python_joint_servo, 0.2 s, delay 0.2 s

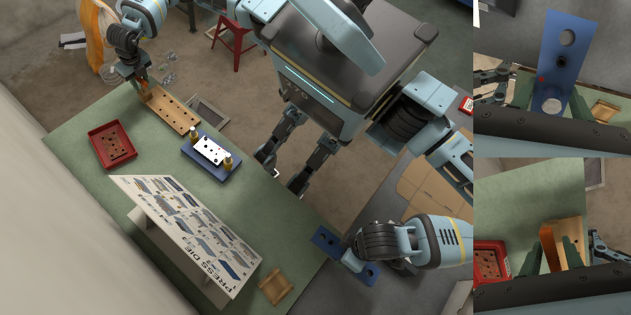R joints 94 84 -72 103 -93 89 -75, 422 -507 103, -1 -1 -100, -100 -7 1, 36. L joints 128 84 -113 129 -95 81 -38, 360 387 85, 1 0 -100, 99 11 1, 56. Torso joints 425. Base. Camera 690 226 938, -34 -29 -89, -72 70 4
right.servo_j([1.632, 1.457, -1.249, 1.799, -1.621, 1.548, -1.303])
right.gripper.move(0.036)
left.servo_j([2.236, 1.468, -1.971, 2.253, -1.665, 1.417, -0.669])
left.gripper.move(0.056)
torso.move(0.425)
base.move(0.000, 0.000, 0.000)

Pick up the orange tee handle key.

right.servo_j([1.627, 1.467, -1.251, 1.806, -1.623, 1.534, -1.304])
right.gripper.move(0.000)
left.servo_j([2.250, 1.471, -1.957, 2.262, -1.649, 1.439, -0.666])
left.gripper.move(0.046)
